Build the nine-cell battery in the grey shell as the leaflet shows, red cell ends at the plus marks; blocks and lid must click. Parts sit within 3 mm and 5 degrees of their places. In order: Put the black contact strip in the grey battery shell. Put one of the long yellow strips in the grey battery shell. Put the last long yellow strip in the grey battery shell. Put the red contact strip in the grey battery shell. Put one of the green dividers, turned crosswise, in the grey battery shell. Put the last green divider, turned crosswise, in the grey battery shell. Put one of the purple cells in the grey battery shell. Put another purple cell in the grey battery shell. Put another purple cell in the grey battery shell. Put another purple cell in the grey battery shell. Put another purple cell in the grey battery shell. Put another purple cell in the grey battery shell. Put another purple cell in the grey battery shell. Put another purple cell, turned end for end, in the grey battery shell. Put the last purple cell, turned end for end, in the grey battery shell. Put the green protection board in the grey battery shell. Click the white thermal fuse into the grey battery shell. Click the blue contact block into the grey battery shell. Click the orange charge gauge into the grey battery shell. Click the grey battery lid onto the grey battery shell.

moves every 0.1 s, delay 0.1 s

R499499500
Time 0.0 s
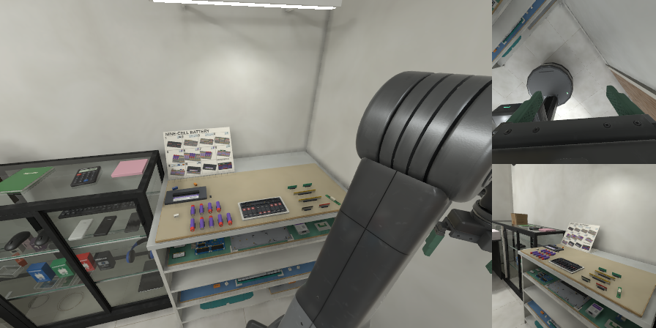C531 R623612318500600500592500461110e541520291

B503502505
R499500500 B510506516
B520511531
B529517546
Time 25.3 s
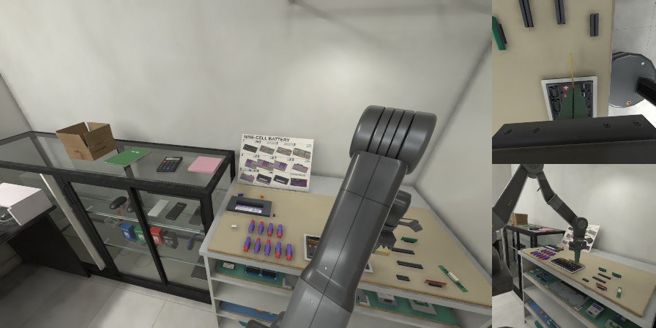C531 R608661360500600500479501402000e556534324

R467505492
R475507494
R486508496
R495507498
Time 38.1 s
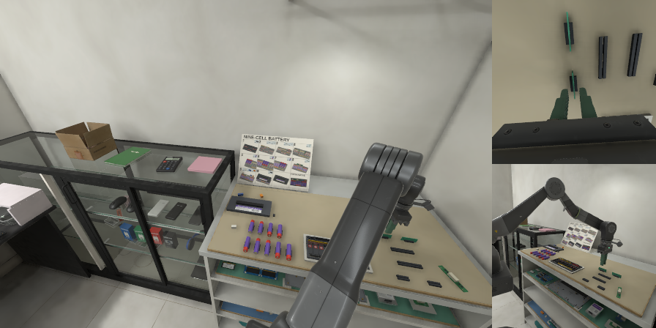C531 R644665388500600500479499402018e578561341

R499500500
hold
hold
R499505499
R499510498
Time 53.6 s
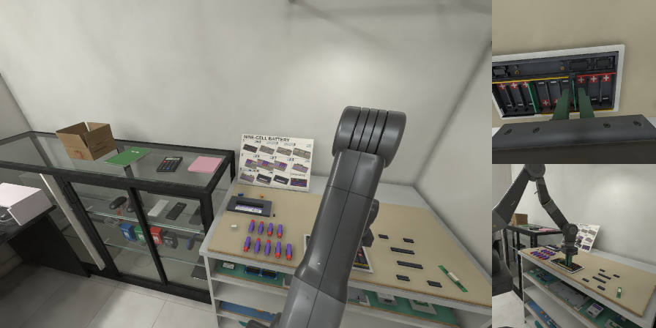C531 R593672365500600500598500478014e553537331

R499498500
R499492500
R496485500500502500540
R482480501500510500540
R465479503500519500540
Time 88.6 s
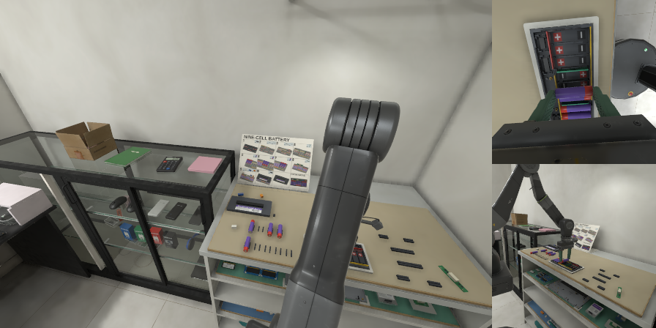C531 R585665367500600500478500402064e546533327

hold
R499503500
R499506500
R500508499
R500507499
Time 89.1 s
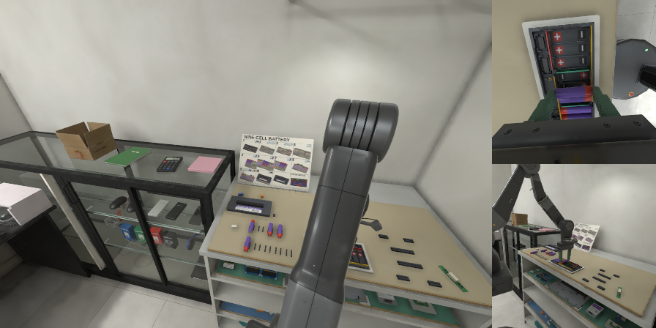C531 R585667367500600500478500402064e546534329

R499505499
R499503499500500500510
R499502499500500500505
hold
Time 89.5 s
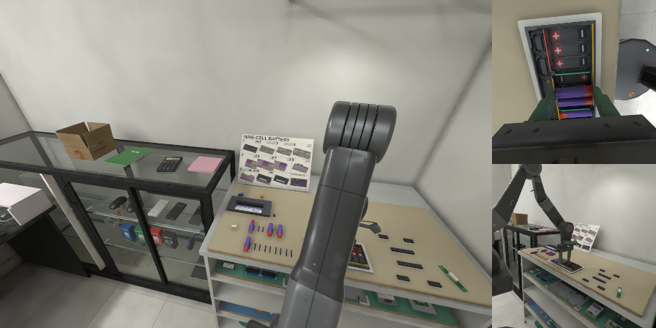C531 R585670367500600500478500402064e547535330

hold
hold
hold
R498492500
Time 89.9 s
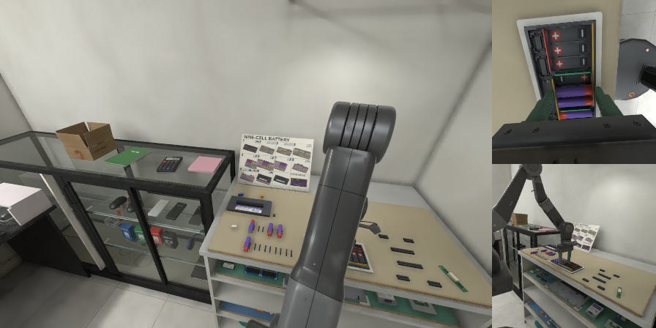C531 R585670367500600500478500402069e547535331

R492484503500500500508
R477482512
R461485521
R450491528
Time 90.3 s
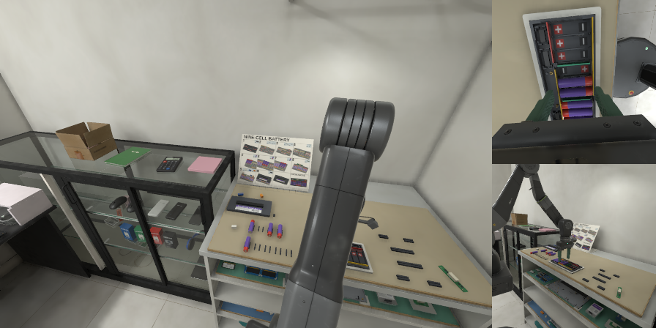C531 R578664371500600500478500402069e540532329

R445496530
R444499530
R446500529
R452500525
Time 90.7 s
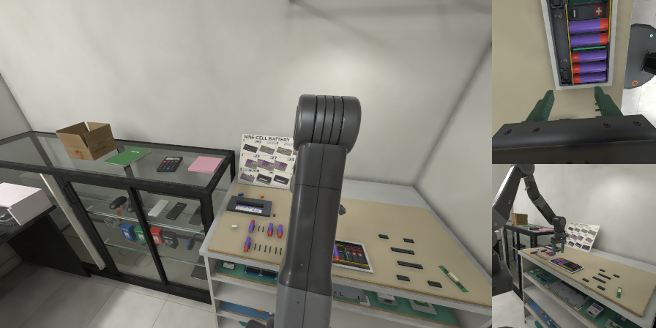C531 R558663382500600500478500402069e530532331

R459501522
R467503517
R475504513
R485505507
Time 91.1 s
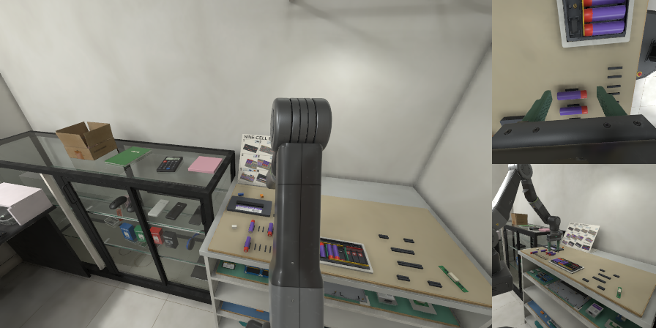C531 R538664393500600499478499402077e520534337

R493505503
R498503501
hold
hold
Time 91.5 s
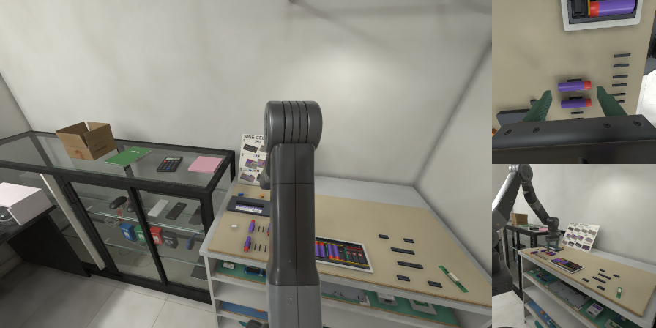C531 R535666395500600500478500402077e519535338

hold
hold
hold
R501499498
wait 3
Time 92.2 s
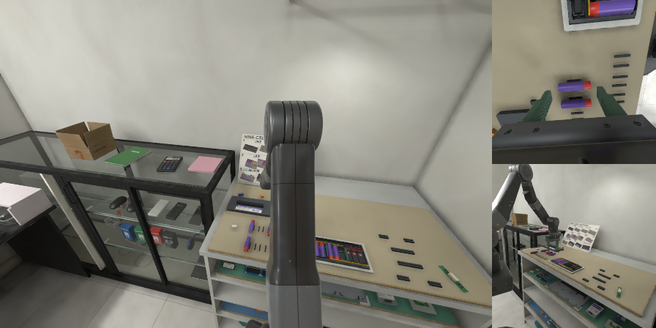C531 R535665395500600500478500402077e519535338

R500505498
R500510497
R500512498
R500511499
R500508499
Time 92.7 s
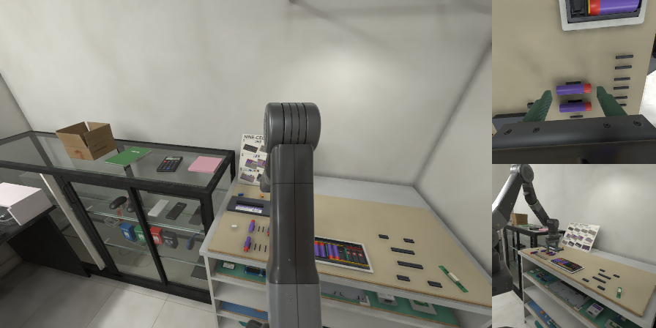C531 R535669395500600500478500402077e519537341

R500504499
hold
R500500499
R500500499500500500476
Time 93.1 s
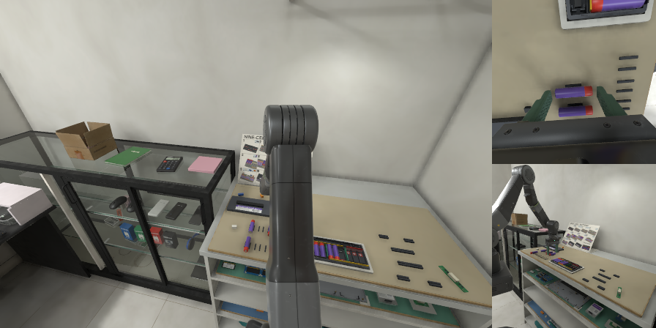C531 R535672395500600500478500402077e519538342

hold
hold
hold
hold
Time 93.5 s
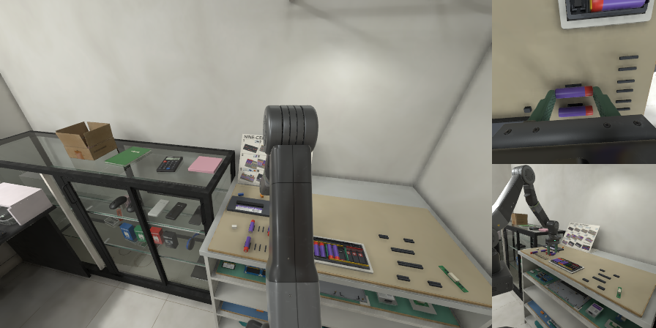C531 R535672395500600500478500402064e519538343

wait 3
R501492498
R504484497
R516476491
R530474484
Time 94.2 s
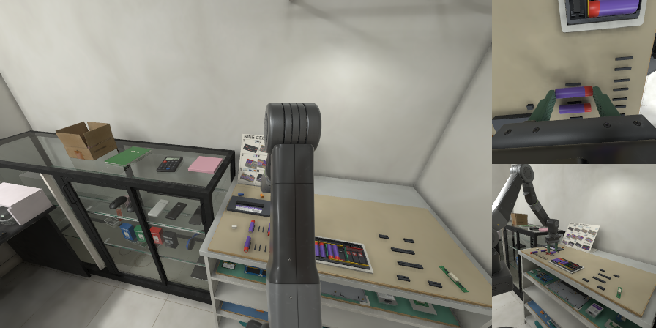C531 R537667394500600500478500402064e520537340

R543481477
R551491472
R555497471
R555499471
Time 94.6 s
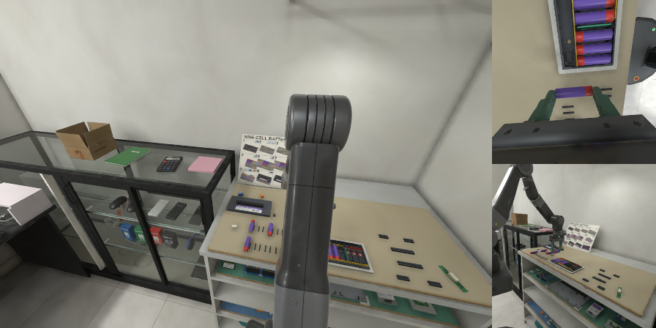C531 R556661384499600500478500402064e528531331

R553500471
R550500472
R544501476
R538502480
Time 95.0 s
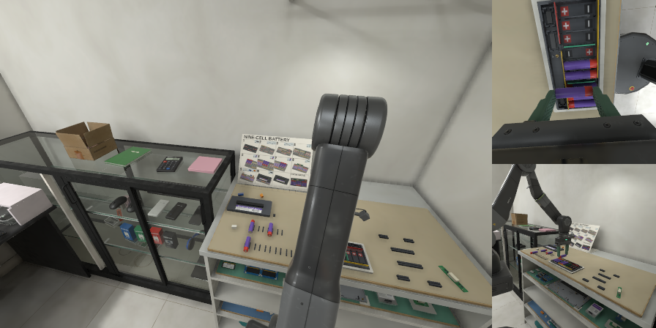C531 R580661371499600500478500402064e542531326

R530505484
R521508488
R511508493
R503507498
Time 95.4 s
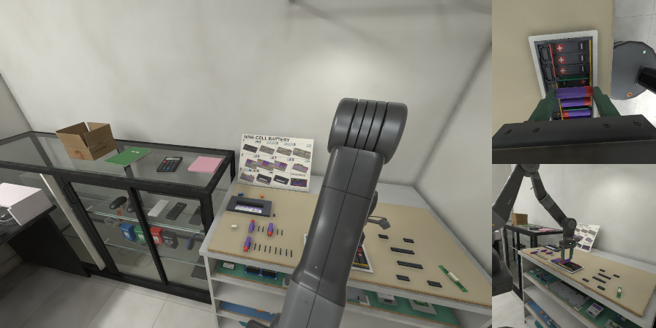C531 R590664365499600500478500402064e547532326

hold
R499501499
hold
hold
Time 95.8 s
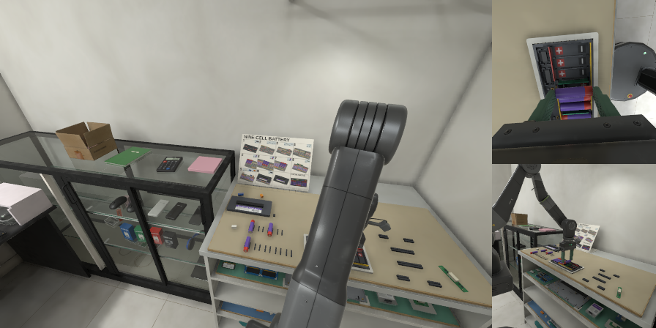C531 R590665365500600500478500402064e549533327

hold
hold
R499499500
R498499500
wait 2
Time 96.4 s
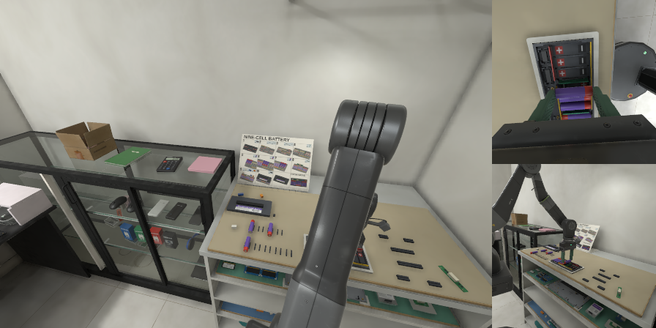C531 R590665366500600500478500402064e548533327

hold
R500503499
R500506499
R499507499
R499507500
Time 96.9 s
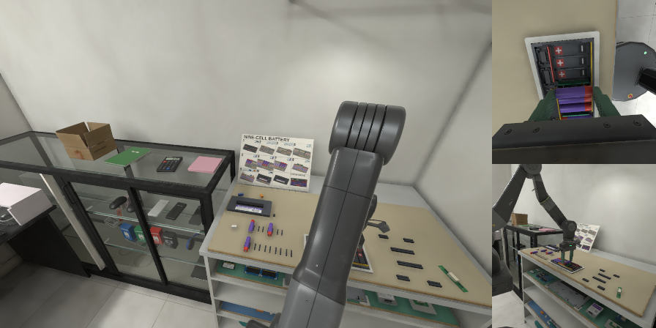C531 R590668365500600500478500402064e549535329

R499506500
R499504499500500500510
R499501499501500500505
hold
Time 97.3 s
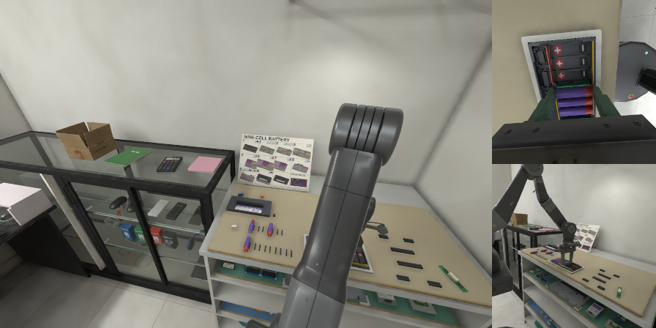C531 R590670365500600500478500402064e550536330

R500499499
hold
hold
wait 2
R497493500
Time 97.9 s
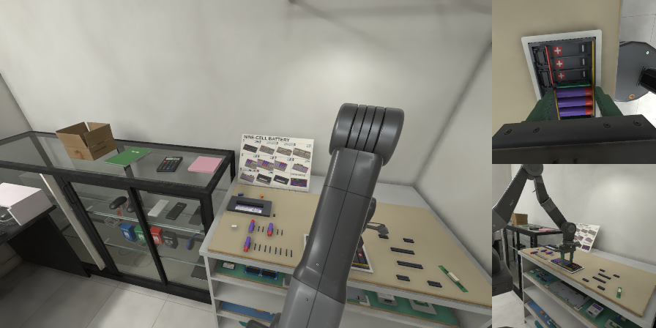C531 R590670366500600500478500402069e550536330

R493486502500500500508
R478482508
R461484515
R450490520
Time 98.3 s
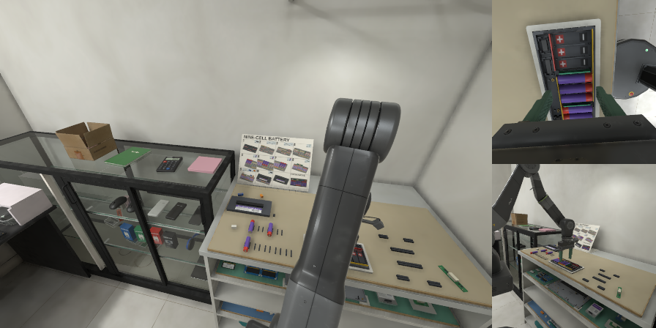C531 R581663370500600500478500402077e543532327

R445496522
R443499523500500500500
R442499523
R442500523
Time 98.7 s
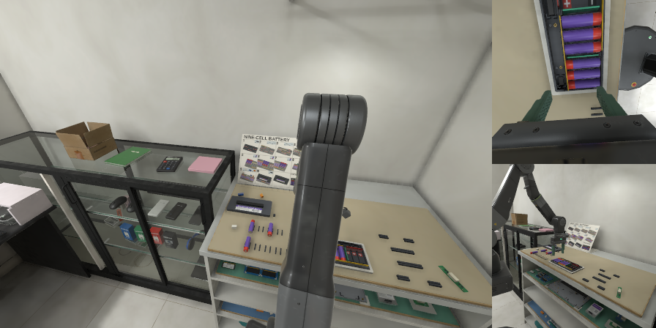C531 R557662380500600500478500402077e530531330

R443500523
R443500523
R444499523
R445500522
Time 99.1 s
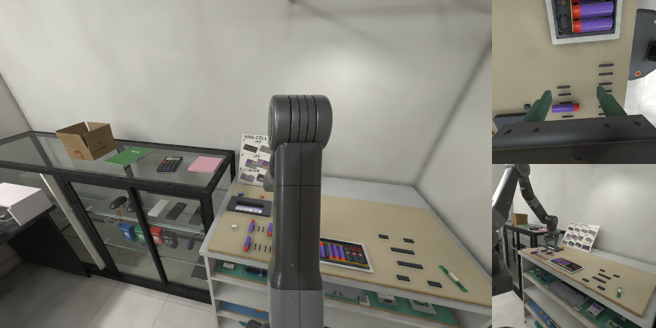C531 R532662390500600500478500402077e517532333

R447500521
R453501518
R460501516
R469502512
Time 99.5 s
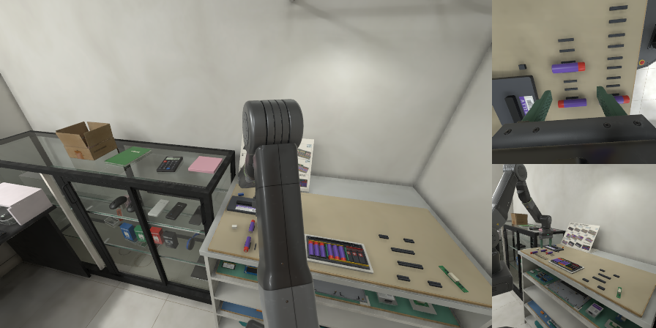C531 R512663399500600500478500402077e507535337

R477504509
R486505506
R494505502
R499502500
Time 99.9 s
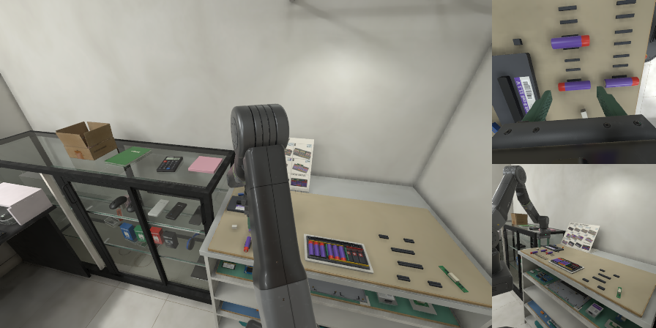C531 R505665402500600500478500402077e504537339

hold
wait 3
R502499498
hold
hold
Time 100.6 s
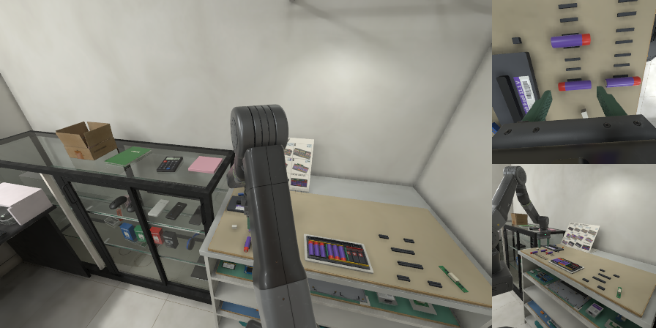C531 R505665402500600500478500402077e504538340

hold
R501505498
R501510497
R501512498
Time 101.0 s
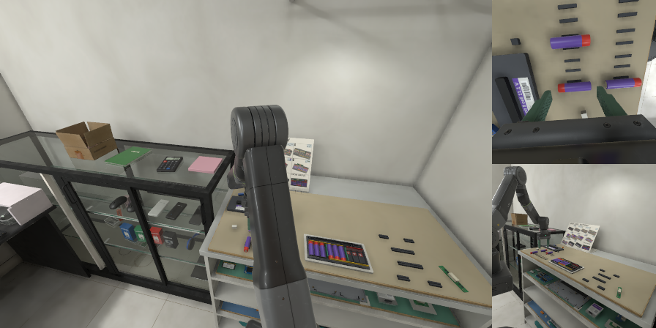C531 R505668402500600500478500402077e503539341

R500511498
R500508498
R500504499
R501502499
